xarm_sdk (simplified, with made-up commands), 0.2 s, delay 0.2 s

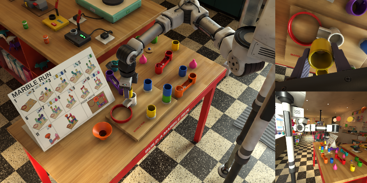R 672 135 141, 0 0 -100, 29 -96 0, 41. Base. Camera 215 909 1145, 31 -59 -74, -89 -46 0
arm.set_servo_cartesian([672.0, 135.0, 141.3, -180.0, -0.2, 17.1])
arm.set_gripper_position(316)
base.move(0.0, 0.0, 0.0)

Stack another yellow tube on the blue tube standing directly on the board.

arm.set_servo_cartesian([671.7, 135.5, 141.5, -180.0, -0.2, 17.1])
arm.set_gripper_position(243)
base.move(6.8, -56.9, 0.1)
